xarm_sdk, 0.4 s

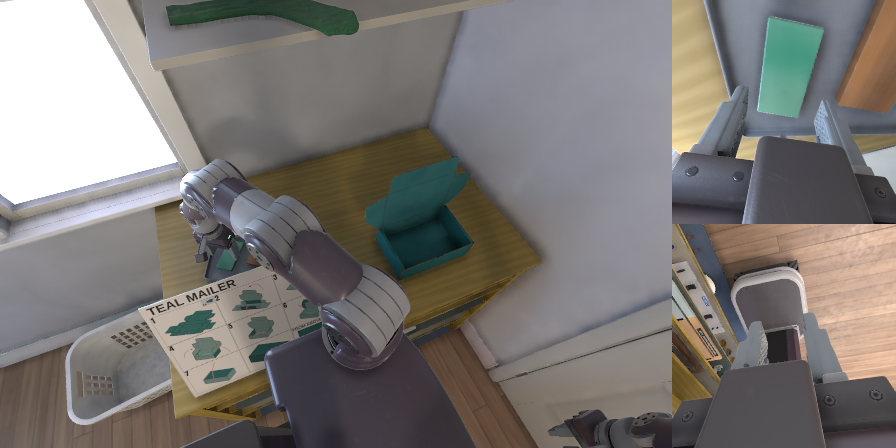R 394 -127 124, -7 0 -100, -1 -100 0, 38. L -178 623 59, 0 0 -100, 82 -57 0, 67. Base. Head 68 56. Camera -34 68 899, 21 52 -83, 93 -38 0
right.set_servo_cartesian([393.7, -126.6, 124.2, 179.8, 3.9, -0.9])
right.set_gripper_position(341)
left.set_servo_cartesian([-178.2, 623.4, 58.9, -180.0, -0.2, 55.5])
left.set_gripper_position(604)
base.move(0.0, 0.0, 0.0)
head.move(67.9, 56.0)

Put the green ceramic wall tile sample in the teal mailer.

right.set_servo_cartesian([393.8, -126.4, 124.3, 179.8, 3.9, -0.9])
left.set_servo_cartesian([-172.4, 632.2, 19.9, -179.9, -0.3, 55.4])
base.move(-0.1, 0.0, 0.0)
